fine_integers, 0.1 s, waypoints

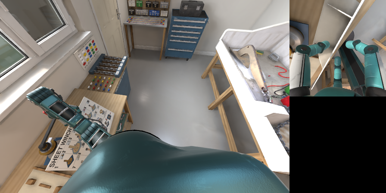R 453 309 263, -12 -22 -97, -45 -86 25, 46, tips 0 -31 153, 27 16 152, -27 15 152. Base. Camera 97 -24 832, 53 -19 -83, -33 -94 0
45319,30890,26325,28120,-6888,-915,4575,0,-3123,15262,2715,1567,15210,-2680,1547,15225,0,0,0

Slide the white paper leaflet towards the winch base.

45732,31453,29030,28126,-6884,-910,4597,0,-3154,15264,2718,1587,15205,-2645,1503,15228,9,0,-3
